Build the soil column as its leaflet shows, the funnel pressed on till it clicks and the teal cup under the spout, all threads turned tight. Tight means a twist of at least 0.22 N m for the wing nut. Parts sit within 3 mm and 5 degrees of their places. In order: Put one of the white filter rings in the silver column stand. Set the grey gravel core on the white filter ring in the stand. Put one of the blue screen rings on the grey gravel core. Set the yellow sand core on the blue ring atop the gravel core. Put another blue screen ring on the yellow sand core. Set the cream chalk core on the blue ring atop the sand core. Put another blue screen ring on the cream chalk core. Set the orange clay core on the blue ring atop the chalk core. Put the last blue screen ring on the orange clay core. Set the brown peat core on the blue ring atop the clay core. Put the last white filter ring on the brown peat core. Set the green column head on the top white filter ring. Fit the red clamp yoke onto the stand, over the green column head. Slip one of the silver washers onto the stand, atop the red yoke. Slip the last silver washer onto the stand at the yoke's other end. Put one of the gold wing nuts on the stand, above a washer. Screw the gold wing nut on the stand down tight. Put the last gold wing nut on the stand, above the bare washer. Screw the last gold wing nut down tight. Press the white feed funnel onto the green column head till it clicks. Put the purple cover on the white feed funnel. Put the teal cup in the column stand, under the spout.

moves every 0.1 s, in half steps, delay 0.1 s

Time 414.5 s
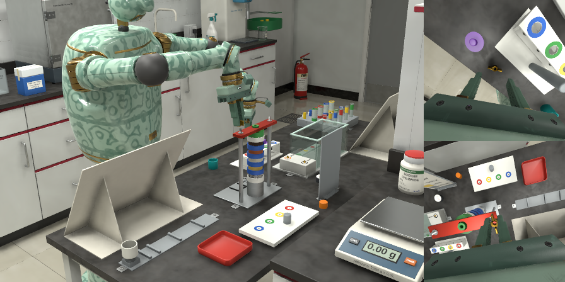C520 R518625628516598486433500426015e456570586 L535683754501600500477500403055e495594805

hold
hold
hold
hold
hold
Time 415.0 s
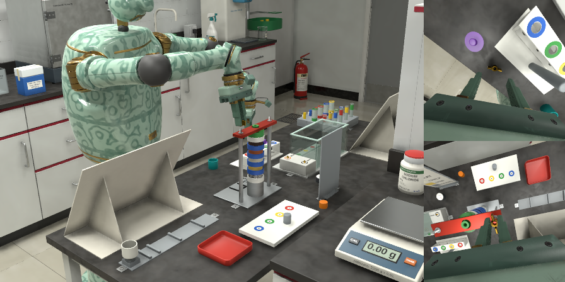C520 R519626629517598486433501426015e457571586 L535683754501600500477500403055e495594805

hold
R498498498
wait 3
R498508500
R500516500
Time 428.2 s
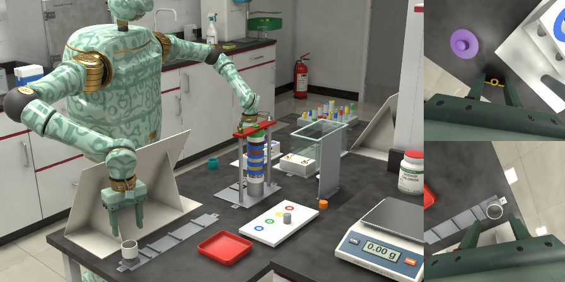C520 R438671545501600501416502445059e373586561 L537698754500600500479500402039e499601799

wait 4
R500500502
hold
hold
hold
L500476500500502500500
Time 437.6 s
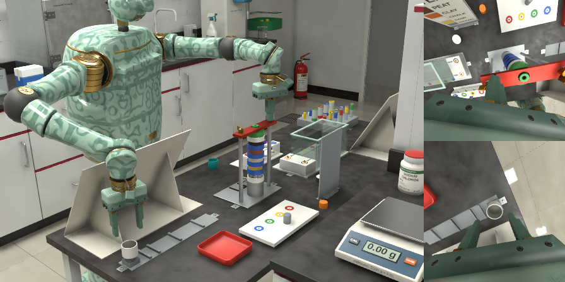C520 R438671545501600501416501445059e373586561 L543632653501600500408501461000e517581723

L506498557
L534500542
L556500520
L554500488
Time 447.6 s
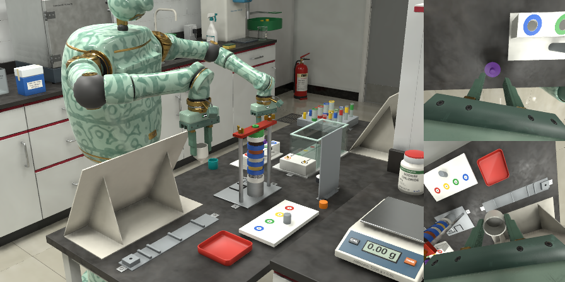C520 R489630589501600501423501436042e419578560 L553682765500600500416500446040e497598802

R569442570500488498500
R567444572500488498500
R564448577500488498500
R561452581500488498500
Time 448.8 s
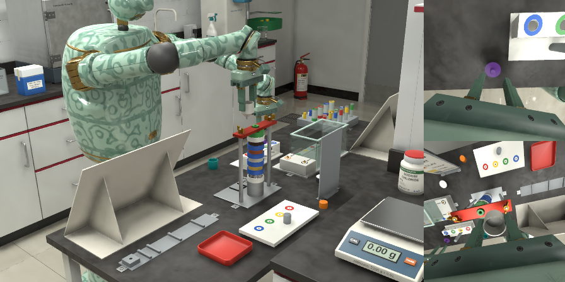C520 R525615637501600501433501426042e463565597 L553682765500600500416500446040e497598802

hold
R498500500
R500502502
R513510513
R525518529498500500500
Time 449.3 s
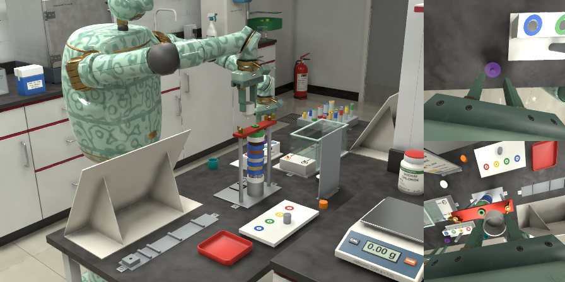C520 R525616637501600501433502426042e464566598 L553682765500600500416500446040e497598802

R530524536
R529526533498500500500
R518524520
R505520507
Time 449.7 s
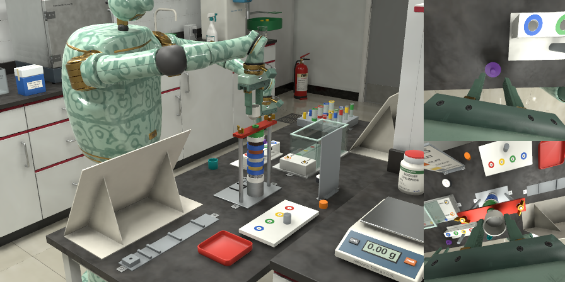C520 R531621643501600500433500426042e468569605 L553682765500600500416500446040e497598802

R500520500
R498518500
R500516500
R498516500
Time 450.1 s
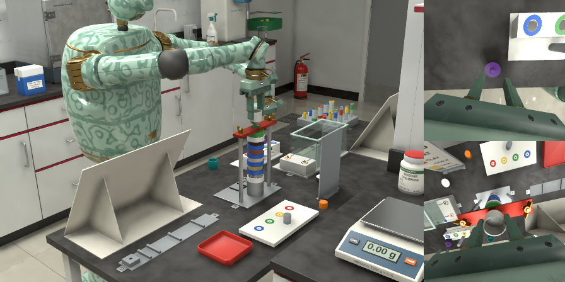C520 R532626644501600500433501426042e469572606 L553682765500600500416500446040e497598802

R498518500
R498524500
hold
R500520498
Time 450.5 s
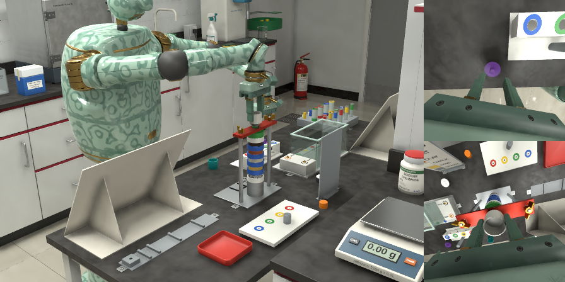C520 R531627644502600500433501426042e469572606 L553682765500600500416500446040e497598802

hold
hold
R500510498
R500500498
R500492498
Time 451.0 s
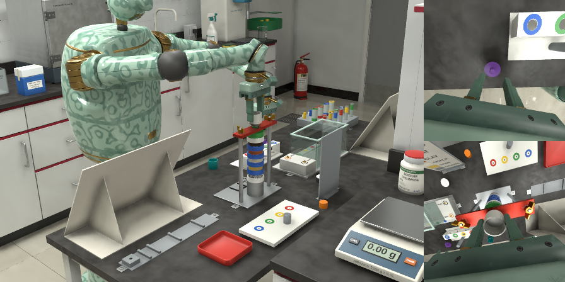C520 R531627644501600500433501426042e469572606 L553682765500600500416500446040e497598802

R500488500
R500488500
hold
hold
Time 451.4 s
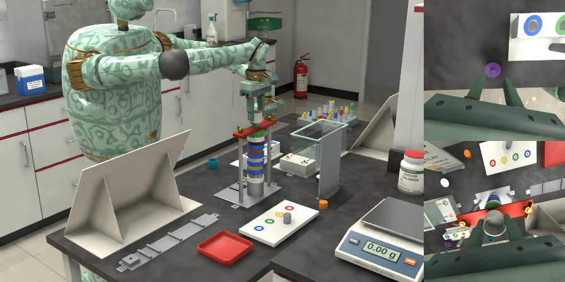C520 R532626644500600500433500426042e469572607 L553682765500600500416500446040e497598802

R498496500
R498500500498500498514
R498502500
hold
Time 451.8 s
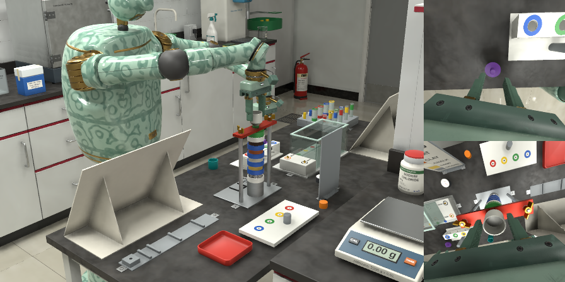C520 R532626644501600499433500426056e469572606 L553682765500600500416500446040e497598802

hold
hold
hold
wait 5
R498478500 L502516502
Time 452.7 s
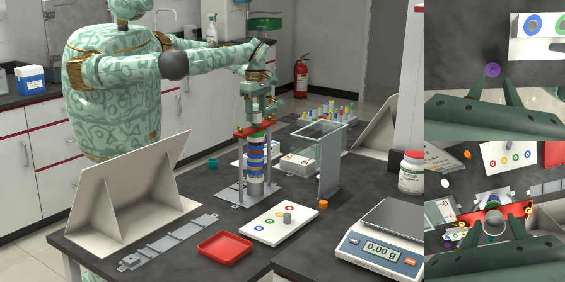C520 R532626644501600499433500426056e469572606 L553682765500600500416500446040e497598802

R498454498 L504534504
R493436493 L502544504
R481428488500498500500 L502546504
R459428471502490500500 L500538502
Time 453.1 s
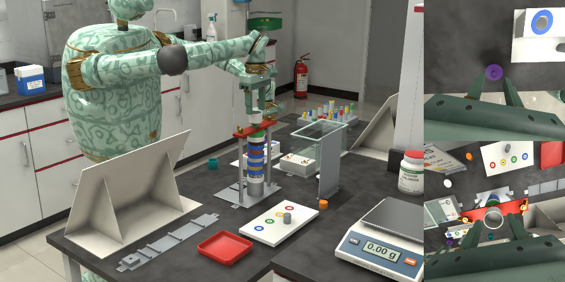C520 R531616643501600499433500426056e467565605 L554689766500600500416500446040e498602799

R439436455502480500500 L498528500500500500460
R424452441502474502500 L498512498
R416470438500472502500e439492417
R412488436500472502500e435506416
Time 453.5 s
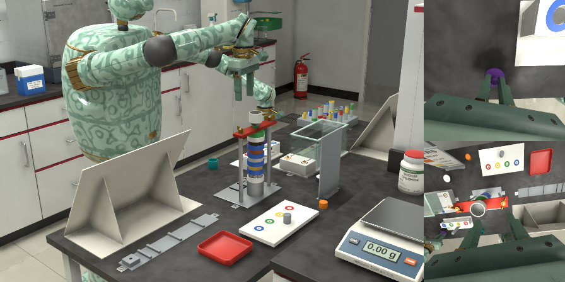C520 R520605635502600500443501418056e459559594 L554694766500600500416500446014e499604798

R411502434502476502500
R410512436502480502500
R410522436500484504500
R412524436500490504500
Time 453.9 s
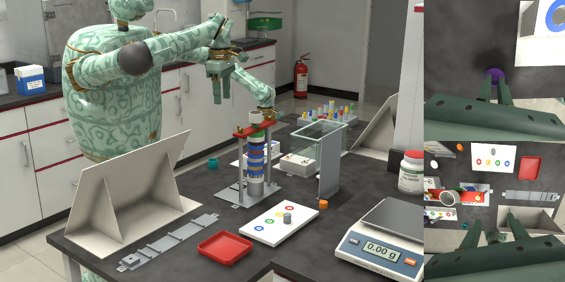C520 R499605619503600501460502409056e439563573 L554694766500600500416500446014e499604798

R412524436
R412524436502498502500
R412526436e402534455
R414526438e403536465
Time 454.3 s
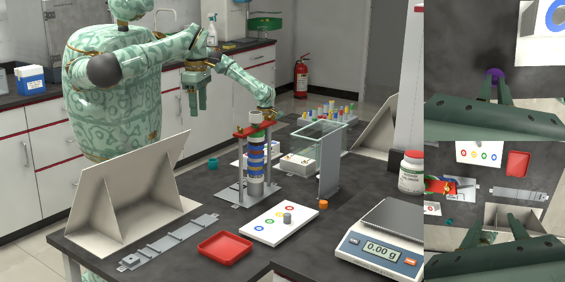C520 R481610605502600501463502407056e419569562 L554694766500600500416500446014e499604798

R420524443
R437518455
R455512467
R476508483
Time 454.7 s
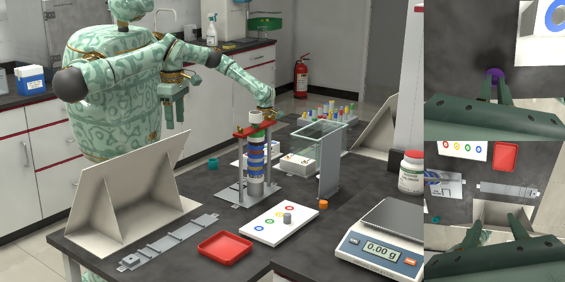C520 R466614594502600501463502407056e402574558 L554694766500600500416500446014e499605798

hold
hold
hold
L500474500
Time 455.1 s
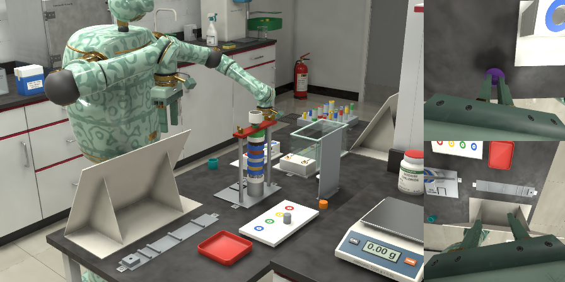C520 R465615593501600501463501407056e401574558 L554694766500600500416500446014e499605798

L498446496500498498500
L496422479500496500500
L492410461500496502500
L488408440500494502500
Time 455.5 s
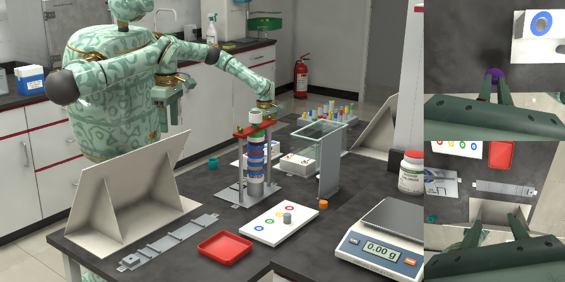C520 R465615593501600501463501407056e401574558 L553685764501600500417501444014e497600801

L486412428500494500500
L485420418502494500500
L484426412502494502500
L484430408500496502500e536480462
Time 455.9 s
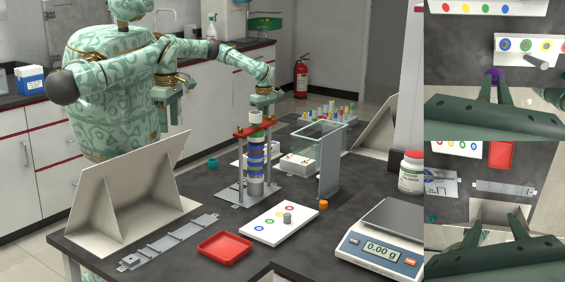C520 R465615593501600501463501407056e402574558 L550664748501600500420501440014e502595798

L482434405500496502500
L482436405500494500500
L482436405500494500500
L482436405500494500500
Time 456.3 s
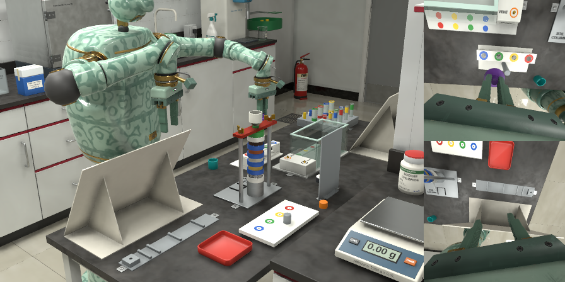C520 R465615593501600501463501407056e402574558 L547650728501600500422501437014e510590788

L482438405
L482438405500496500500
L482438404498494500500
L480438403498494500500
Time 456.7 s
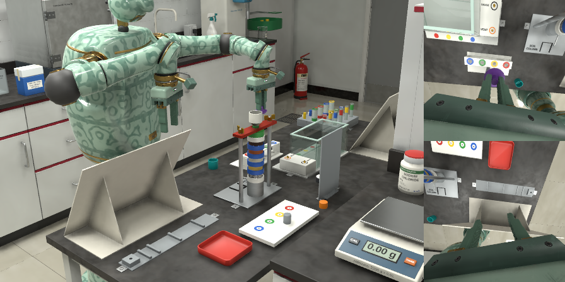C520 R465615593501600501463501407056e402574558 L543637707501600500425501434014e517583772

L480438405500494502500
L482438405500494500500
L482442404500494500500
L483444402498494500500
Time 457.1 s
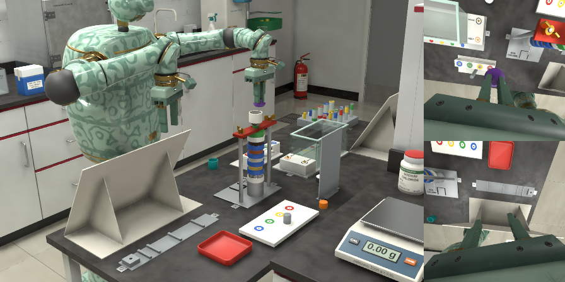C520 R465615593501600501463501407056e402574558 L539624686500600500428500431014e521574753

L483448400498494500500
L481454395
L482464393498496498500
L482478393498494498500
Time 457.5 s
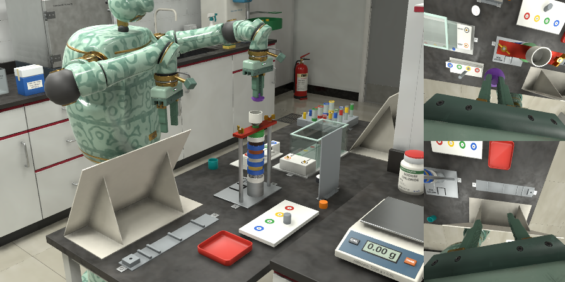C520 R465615593501600501463501407056e402574558 L536613664500600500431500428014e518566731

L485490398498494498500
L489500418
L492508443
L497508472498500500500
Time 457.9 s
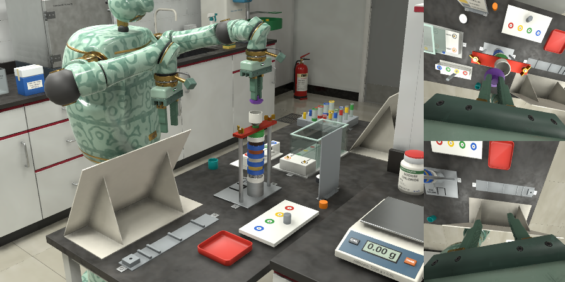C520 R465615593501600501463501407056e402574558 L532611645500600501433501426014e511566712

hold
hold
hold
hold
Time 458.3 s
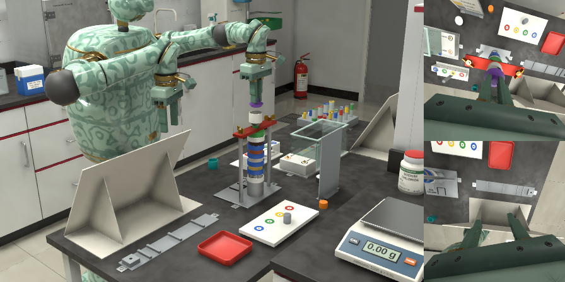C520 R465615593501600501463501407056e401574558 L532612642500600500433500426014e510566711

hold
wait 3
L498512502
L496524502
L498526502
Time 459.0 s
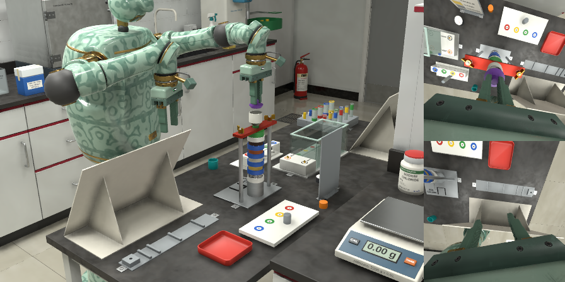C520 R465615593501600501463501407056e401574558 L532615643500600500433500426014e511568712

L498522500
L498518500
L498514502
L500508502
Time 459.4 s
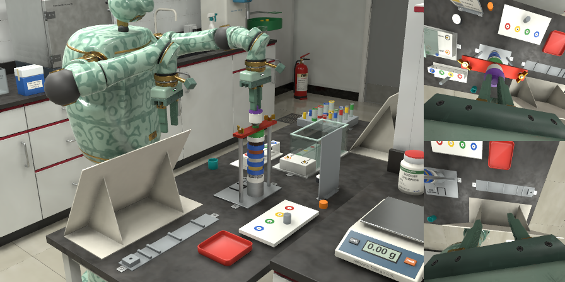C520 R465615593501600501463501407056e401574558 L532619643500600500433500426014e512570712

hold
hold
hold
L498500500500500500516
hold
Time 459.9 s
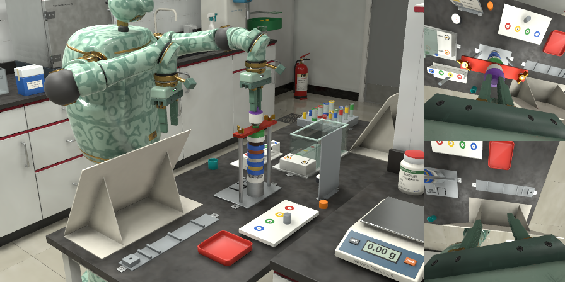C520 R465615593501600501463501407056e401574558 L532619643500600500433500426016e512570712

hold
hold
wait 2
L500476502
L500454504498502500503
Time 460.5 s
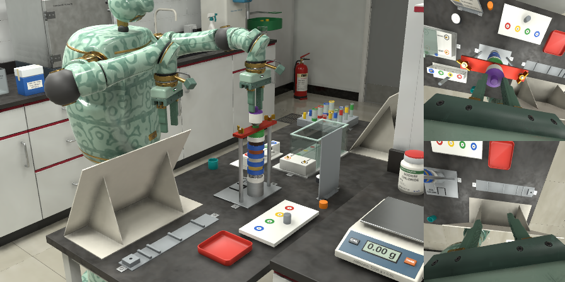C520 R465615593501600501463501407056e401574558 L532619643500600500433500426030e512570712

L494444513498512498500
L489448529496524496503
L485470549496532496500
L477496566494534495503
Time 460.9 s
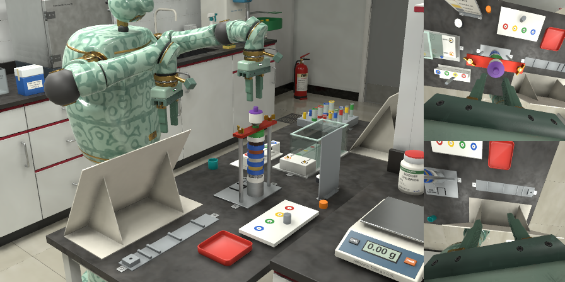C520 R465615593501600501463501407056e401574558 L531608647502600497425500434035e514564720

L471524579494536497500
L468540587496536498500e531548604
L466552589496536498500e523558603
L466560587496534500505
